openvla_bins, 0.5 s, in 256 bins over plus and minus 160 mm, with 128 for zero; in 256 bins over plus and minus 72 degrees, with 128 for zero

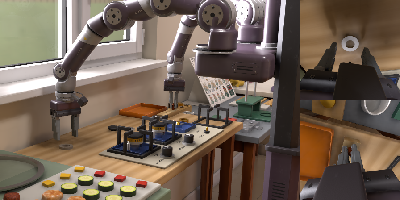R 108 26 2208, -3 98 20, 100 4 -4, 10. L -291 120 1654, -3 98 20, 77 -11 63, 62. Base. Camera 514, 3 -98 -21

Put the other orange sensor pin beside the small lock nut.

131 111 106 128 128 128 1 128 128 128 128 128 128 167 128 128 128
